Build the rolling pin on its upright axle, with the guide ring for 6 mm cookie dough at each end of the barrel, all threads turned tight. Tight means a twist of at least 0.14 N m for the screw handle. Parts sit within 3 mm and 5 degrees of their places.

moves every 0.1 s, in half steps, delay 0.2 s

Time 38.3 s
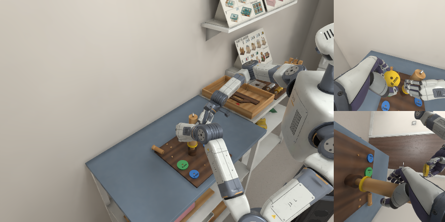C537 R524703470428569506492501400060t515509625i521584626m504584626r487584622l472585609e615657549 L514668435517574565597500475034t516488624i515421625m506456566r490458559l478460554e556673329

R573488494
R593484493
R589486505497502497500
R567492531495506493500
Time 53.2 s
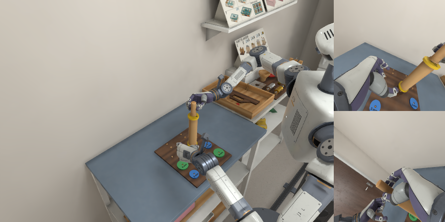C537 R523664471461513409408499539025t516526624i524566625m506565626r490543556l478542551e625638555 L515701438521554582597500475036t515488624i515418625m507457574r490460565l479461559e575691325

R485484499547436478500t500495500r500499504l501498506e445474491 L510600543516496496500t500497500
R486482497554428480500l500500503e413466479 L511584553516496496500t500497500i500504500m500500499r500500499l500500499
R486480492560418484500r500500502l500500503e382458465 L513566563514496497500t500498500i500501500m500500499r500501500
R489480487565412491500m500499500l500500502e367454447 L515546563512498498500t500497500i500504500r500500499
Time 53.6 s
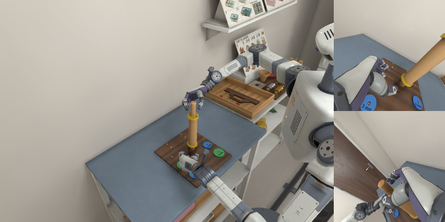C537 R522662471501542409400507502045t515517624i523576625m506577626r490541561l478540555e615633553 L517723447521544587597500477030t515485624i515422625m506456574r490460566l478461560e578697333

R492482484566410499500r500500502e368450432 L512524549t500500501i500499500m500500501r500500501l501500500
R495482481563408509500r500500502e379446421 L505508530t500501500m500500501
R500484478559406516500r500500502l501500501e397448419 L504502518t500501500
R506486481554406525500r500500502e418450424 L503500507
